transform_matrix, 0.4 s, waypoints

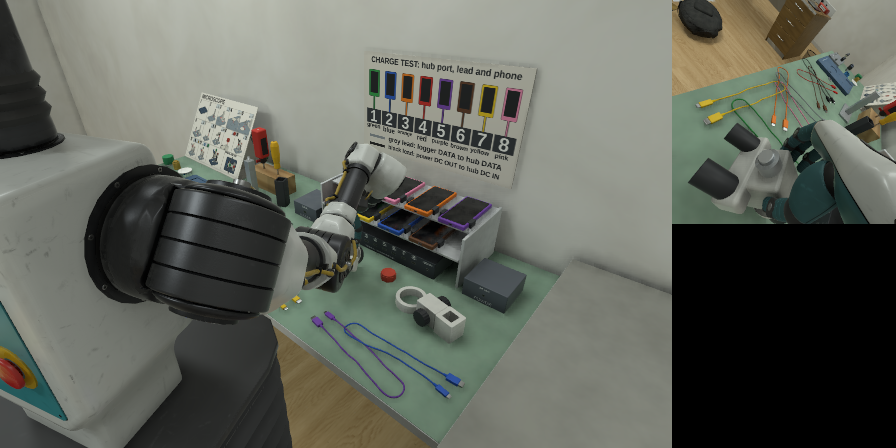R 585 -56 871, 0 0 -100, 5 100 0, 52, tips 16 14 125, 21 81 125, 4 81 125, -13 73 121, -28 76 109. Base. Camera -192 -384 1442, 78 35 -52, 39 -92 -4
matrix: -0.999 0.048 0.002 0.585 0.048 0.999 -0.001 -0.056 -0.002 -0.001 -1.000 0.871; gripper: 0.052; thumb: 0.016 0.014 0.125; index: 0.021 0.081 0.125; middle: 0.004 0.081 0.125; ring: -0.013 0.073 0.121; little: -0.028 0.076 0.109
base: 0.000 0.000 0.000

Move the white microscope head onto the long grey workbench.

matrix: -0.972 0.234 0.001 0.454 0.234 0.972 0.023 -0.086 0.005 0.022 -1.000 0.868; gripper: 0.038; thumb: 0.017 0.048 0.116; index: 0.020 0.059 0.121; middle: 0.004 0.069 0.122; ring: -0.012 0.073 0.122
